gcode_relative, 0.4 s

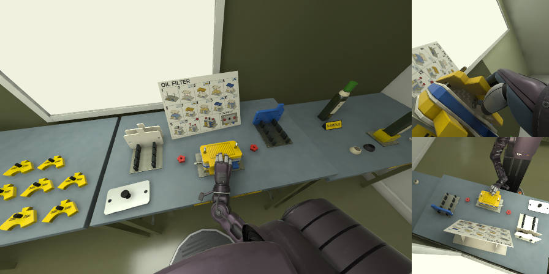R 391 -187 103, 85 -42 -32, 31 -9 95, 8, tips 11 26 104, 17 46 104, 7 47 104, -11 46 102, -22 46 91. Base. Head -20 50. Camera 122 -28 601, 60 -22 -77, -34 -94 0

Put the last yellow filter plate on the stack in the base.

G91 G1 X0.3 Y0.1 Z-0.1 A0.0 B0.0 C0.0 S8.3
M100 (thumb) -2.9 -40.4 21.1
M100 (index) 1.0 21.6 10.6
M100 (middle) 3.2 14.8 6.3
M100 (ring) -0.6 7.2 2.1
M100 (little) -0.1 2.4 0.0
